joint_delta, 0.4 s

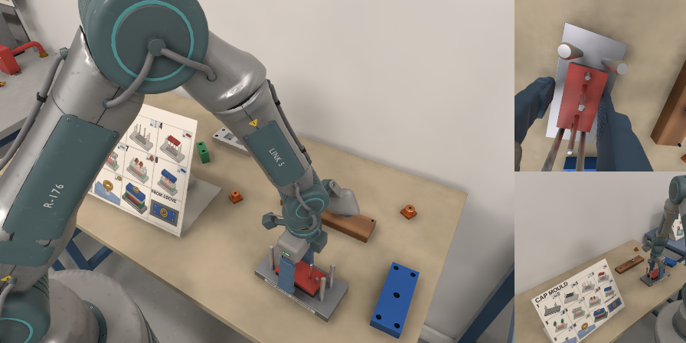R joints 16 37 119 9 18 54, 502 -125 46, 10 2 -99, 98 19 10, 64. Torso joints 246. Base. Camera 154 -426 758, 45 57 -69, 75 -66 -6

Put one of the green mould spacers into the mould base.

R499429498475571528500 B500500500
